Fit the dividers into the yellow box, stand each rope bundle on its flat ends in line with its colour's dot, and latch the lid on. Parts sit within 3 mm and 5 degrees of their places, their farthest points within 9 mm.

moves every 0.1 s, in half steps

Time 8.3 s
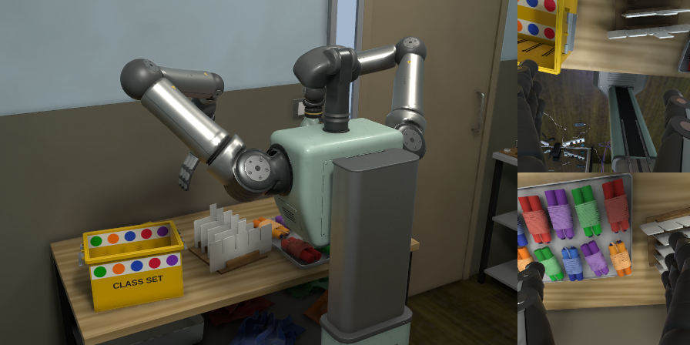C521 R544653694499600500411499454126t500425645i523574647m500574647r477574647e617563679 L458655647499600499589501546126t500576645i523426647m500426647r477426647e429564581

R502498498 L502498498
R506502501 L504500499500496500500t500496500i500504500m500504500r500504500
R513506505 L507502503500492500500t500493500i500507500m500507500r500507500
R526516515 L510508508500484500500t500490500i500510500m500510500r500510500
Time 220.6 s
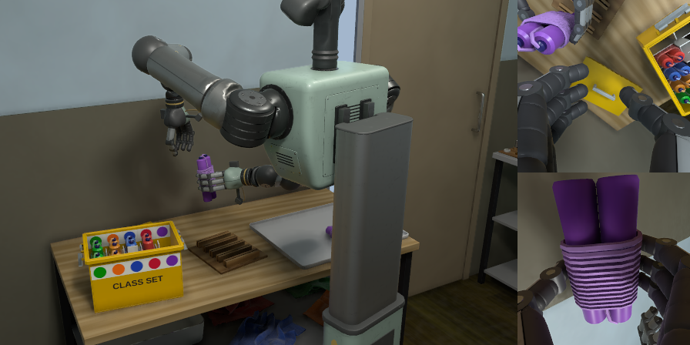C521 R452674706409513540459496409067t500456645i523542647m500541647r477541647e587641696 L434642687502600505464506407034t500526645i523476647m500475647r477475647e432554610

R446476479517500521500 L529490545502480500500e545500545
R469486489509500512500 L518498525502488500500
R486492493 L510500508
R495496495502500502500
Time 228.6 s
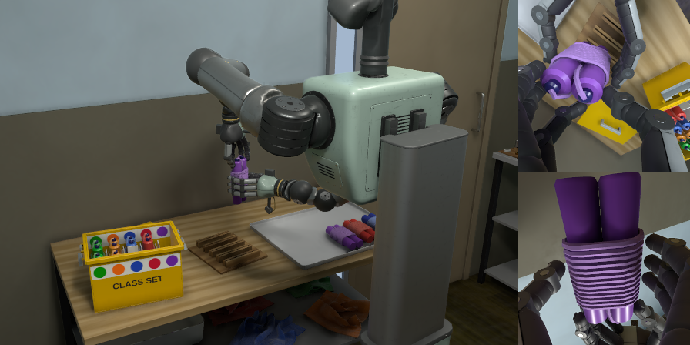C521 R484670690414500552448500414088t500447645i523552647m500553647r477553647e616645662 L477654681501600506464506407056t500506643i523434646m500432646r477474647e466561606

Rm500506500
hold
Rt500498500
hold
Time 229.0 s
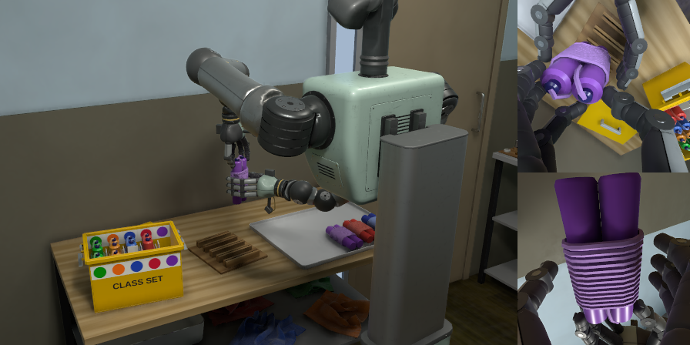C521 R484670690414500552448500414101t500440645i523559647m500558647r477559647e616645662 L477654682501600506464506407056t500506643i523434646m500432646r477474647e466561606

hold
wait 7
R503498495
R506498492
R520498487 L499496494
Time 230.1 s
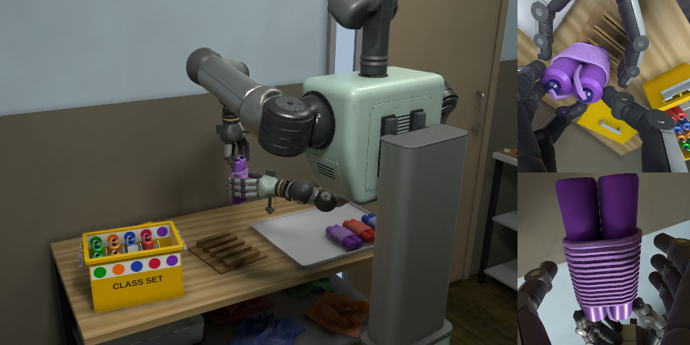C521 R485670690414500552448500414101t500439645i523559647m500558647r477559647e616645662 L477654681501600506464506407056t500506643i523434646m500432646r477474647e466561606

R536498479500500498500 L494496491500498500500
R559504480495500495500 L481492482500490500500
R577508489488502491500 L469488470500484500500
R591514504482502484500 L451488458500478500500
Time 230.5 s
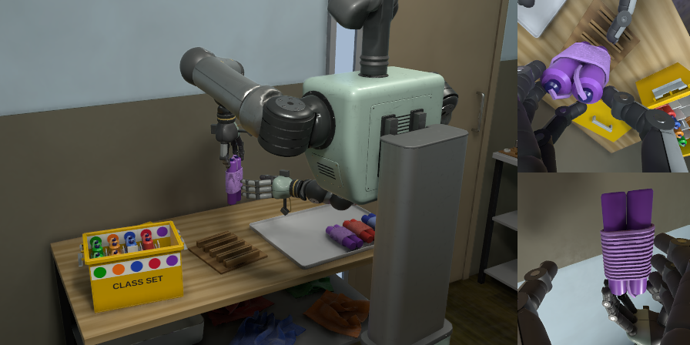C521 R499672687415508552448497415101t500439645i523559647m500559647r477559647e627643663 L472653677501600506472506404056t500506643i523434646m500432646r477474647e462561603

R599518519477502479500e590438527 L439492448500472500500e453494457
R600520533474504475500 L435494447502470500500e453494453
R599522537473504473500 L435496449502470500500e454500453
R600524541473506473500 L435498447500470498500e459504454
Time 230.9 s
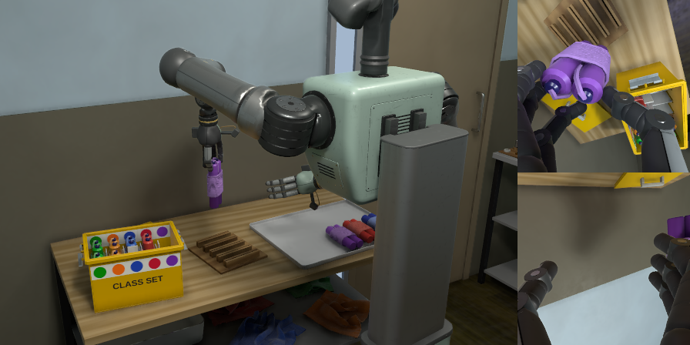C521 R521678694420534550444491417101t500439645i523559647m500559647r477559647e647628667 L458652667499600507494507400056t500506643i523434646m500432646r477474647e451559592

R597526540474506475500 L437498447500472498500
R598526541474506475500 L436498445500470500500
R596524542473506473500 L437500447502470500500
R596526542473508473500 L437502447502472500500
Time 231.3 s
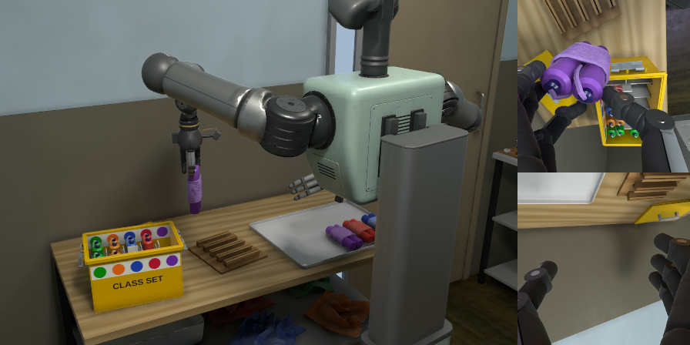C521 R542684704431557545438486423101t500439645i523559647m500559647r477559647e661612668 L444652655499600507517507402056t500506643i523434646m500432646r477474647e442561580

R594528542473508473500 L435504447502472500500
R596530544473510471500 L435506447502470500500e476506456
R596528544475510471500 L437508449500470500500e481504459
R596528544475510473500 L442510454502472500500e481512463
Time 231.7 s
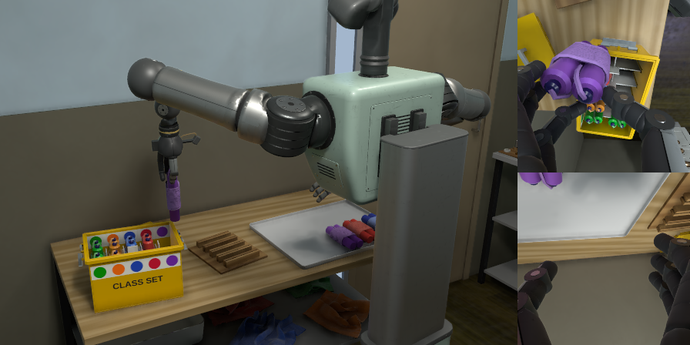C521 R560690712446575537431485429101t500439645i523559647m500559647r477559647e667602667 L432654646497600508535508407056t500506643i523434646m500432646r477474647e436562569

R596530544475510473500 L452512460502476500500e485514469
R594532542475510471500 L469510472502484500500
R594534544477512470500 L484506483500492500500
R593534547477512470500
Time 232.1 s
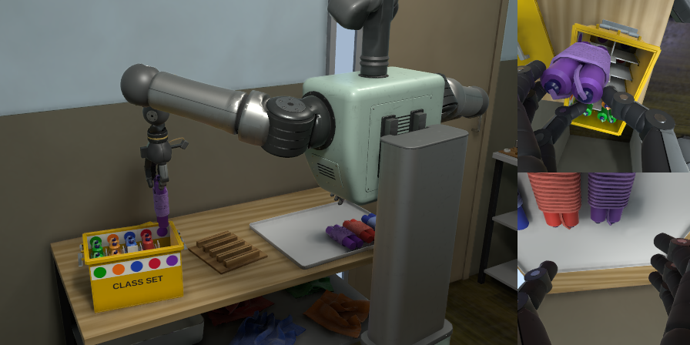C521 R581698722465590526423488438101t500439645i523559647m500559647r477559647e665600669 L424657640497600508547509412056t500506643i523434646m500432646r477474647e433564563

R592534545477512470500 L500498498
R592538545479512470500e450512532
R590540543481512469500
R581540539483512469500
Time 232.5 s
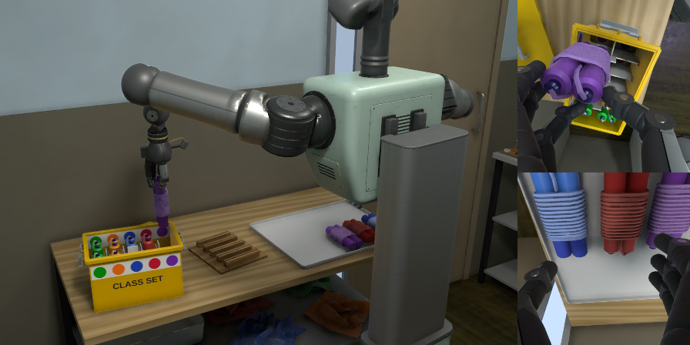C521 R604708734490599511415497448101t500439645i523559647m500559647r477559647e657602674 L424657640497600508547508412056t500506643i523434646m500432646r477474647e433564564

R573544533483510471500
R550534523487508480500
R529522512493504487500
R513508505498502492500
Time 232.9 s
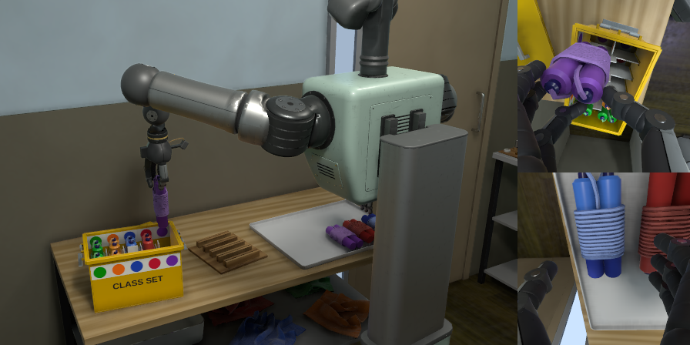C521 R614715738504600502412504452101t500439645i523559647m500559647r477559647e644607679 L424657640497600508547508412056t500506643i523434646m500432646r477474647e433564564

R504500499
hold
hold
R502504498t500503500i500499500m500499500r500499500 L503506497
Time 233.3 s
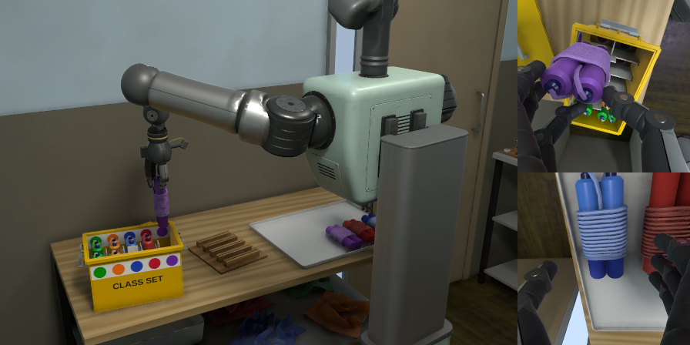C521 R615715738505600502412505452101t500439645i523559647m500559647r477559647e643608680 L424657640497600508547508412056t500506643i523434646m500432646r477474647e433564563

R503514497t500506500i500496500m500496500r500495500 L505518497500498500500
R505526497i500492500m500492500r500492500 L505538497
R505538497i500491500m500496500r500495500 L503558497
R503544497i500496500m500496500r500495500 L501572496502500502500
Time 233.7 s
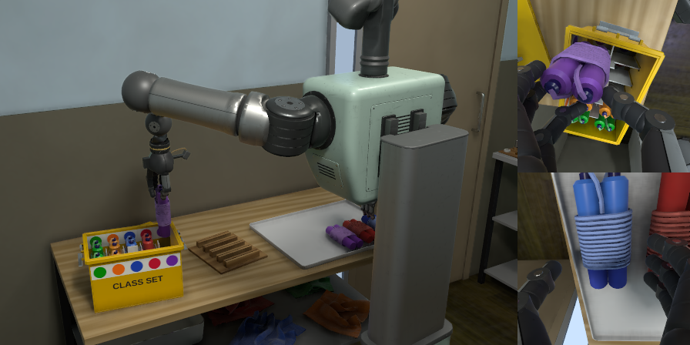C521 R616723738505600502412505452091t500444645i523551647m500553647r477553647e640611679 L425667640497600507548508413056t500506643i523434646m500432646r477474647e433569565

R503542497i500496500m500496500r500496500 L501578494e498540511
R501538496t500502500i500498500 L500580492502500502500e501536514
R501536496t500503500 L501578494504500501500
R501530496i500501500m500501500r500500499 L501576494505500503500
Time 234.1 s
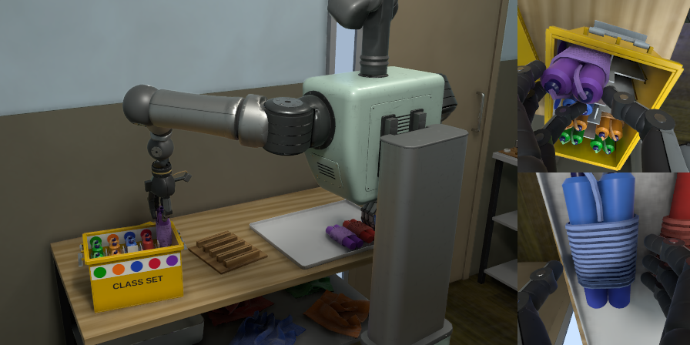C521 R616732738505600502412505452086t500446645i523549647m500549647r477549647e635616679 L425685639496599509548510413056t500506643i523434646m500432646r477474647e433577566

R502522498t500505500i500498500m500498500r500497500 L501570494505500503500
R500514498t500501500i500499500m500499500r500499500 L501560496504500501500
R499508496t500502500m500499500 L500550498
R499504496r500501500 L500540498500500500500
